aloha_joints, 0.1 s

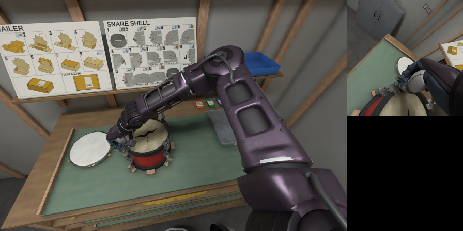R joints 102 22 -124 104 76 -26 27, 476 45 228, 2 -3 -100, 43 90 -2, 4, tips 13 32 104, 20 49 105, 5 48 106, -8 35 47, -18 35 43. Torso joints 831. Base. Head -22 46. Camera 126 -32 703, 64 -26 -72, -37 -93 0
[1.787, 0.381, -2.158, 1.809, 1.318, -0.455, 0.472, 0.05, 0.013, 0.032, 0.104, 0.020, 0.049, 0.105, 0.005, 0.048, 0.106, -0.008, 0.035, 0.047, -0.018, 0.035, 0.043, 0.831, 0.000, 0.000, 0.000, -0.384, 0.801]

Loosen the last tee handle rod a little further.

[1.784, 0.358, -2.141, 1.826, 1.232, -0.524, 0.535, 0.00, 0.013, 0.040, 0.102, 0.019, 0.044, 0.103, 0.005, 0.043, 0.103, -0.009, 0.036, 0.047, -0.018, 0.035, 0.043, 0.832, 0.000, 0.000, 0.000, -0.382, 0.800]
